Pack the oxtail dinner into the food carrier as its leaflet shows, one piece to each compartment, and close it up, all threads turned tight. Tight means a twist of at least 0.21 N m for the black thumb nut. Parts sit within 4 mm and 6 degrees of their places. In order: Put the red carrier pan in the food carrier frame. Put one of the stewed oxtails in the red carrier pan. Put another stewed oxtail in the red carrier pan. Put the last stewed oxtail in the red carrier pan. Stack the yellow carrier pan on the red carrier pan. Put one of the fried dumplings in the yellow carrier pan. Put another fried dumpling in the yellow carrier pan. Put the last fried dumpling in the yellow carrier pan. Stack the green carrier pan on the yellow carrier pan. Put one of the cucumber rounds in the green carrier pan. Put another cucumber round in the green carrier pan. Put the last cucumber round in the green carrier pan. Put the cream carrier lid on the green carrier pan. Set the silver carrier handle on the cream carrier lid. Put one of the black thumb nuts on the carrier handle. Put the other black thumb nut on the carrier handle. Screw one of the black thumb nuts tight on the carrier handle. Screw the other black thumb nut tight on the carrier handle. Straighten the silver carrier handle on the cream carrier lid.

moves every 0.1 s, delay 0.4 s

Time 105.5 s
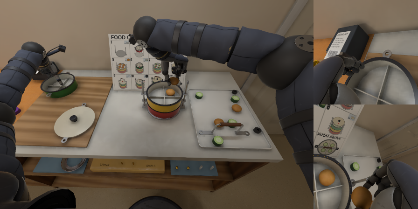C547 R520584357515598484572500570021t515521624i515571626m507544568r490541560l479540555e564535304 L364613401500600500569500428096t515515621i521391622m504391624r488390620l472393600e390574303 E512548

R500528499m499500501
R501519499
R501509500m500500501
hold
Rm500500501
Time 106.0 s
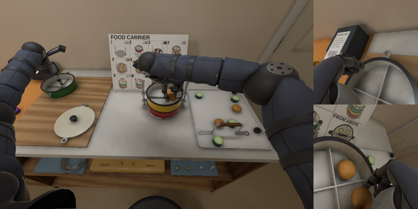C547 R520608357515598484572500570022t515520625i515571626m507544571r490540563l478539558e564550306 L364613401500600500569500428096t515515621i521391622m504391624r488390620l472393600e390574303 E512548

hold
Rt500501500i500499500
hold
Rt500499500i500501500
Rt500498500i500502500
Rt500496500i500503500
Rt500495500i500504500
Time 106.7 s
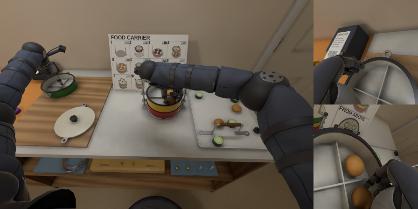C547 R521613357515598484572500570023t515520625i515572626m506543572r490540564l478539558e564554306 L364613401500600500569500428096t515515621i521391622m504391624r488390620l472393600e390574303 E512548

Rt500497500i500505500r500500501l500500501
Rm500500501
Rr500500501
Ri500500499m500500501l501500501
R500498499m500500501
R500486499501500501500
R500472500502500502500
R501458500503500503500
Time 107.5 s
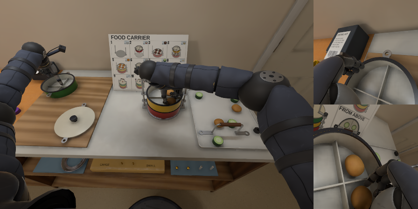C547 R521613357515598484572500570031t514515625i515579626m506543573r490540565l478539559e564554306 L364613401500600500569500428096t515515621i521391622m504391624r488390620l472393600e390574303 E512548

R503448499504500504500e511470496
R508445499504501504500e513457492
R516450499504501504500e518452487
R532470499504500504500e533469486
R547493499504500504500e548491486
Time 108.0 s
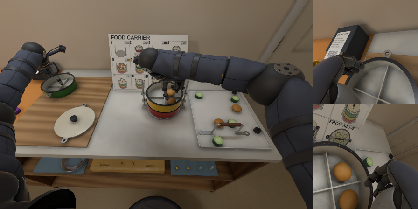C547 R521599357512599488572500570031t514515625i515578625m506543574r490540566l479539560e567548306 L364613401500600500569500428096t515515621i521391622m504391624r488390620l472393600e390574303 E512548

R554511500503500504500e553505485
R554521501503500504500e550512484
R552525500504500504500e548515481
R550524499504500504500
R551524499504500504500
